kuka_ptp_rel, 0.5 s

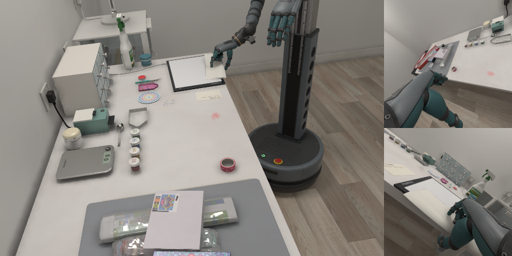R joints -49 14 -10 117 -65 -47 97, 238 -267 748, 30 -17 -94, 73 -60 34, 38, tips 15 10 125, 15 83 125, 6 44 74, -10 40 66, -22 39 59. L joints 86 51 -76 115 60 -84 63, 478 150 1049, 0 0 -100, -100 0 0, 96, tips 15 12 123, 21 -106 124, 4 -106 125, -13 -107 122, -28 -104 102. Torso joints 761. Camera 1471 609 1459, -61 -54 -58, -61 78 -9

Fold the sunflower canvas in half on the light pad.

R: PTP_REL {A1 0.52, A2 -0.16, A3 -0.13, A4 -2.64, A5 -6.88, A6 1.16, A7 3.90}
R: GRIP(28.6)
R: SET_thumb({thumb_x 0.0, thumb_y 6.9, thumb_z 0.0})
R: SET_index({index_x -0.3, index_y -6.9, index_z -0.1})
R: SET_middle({middle_x -0.5, middle_y 0.0, middle_z 1.0})
R: SET_ring({ring_x -1.0, ring_y 0.0, ring_z -0.1})
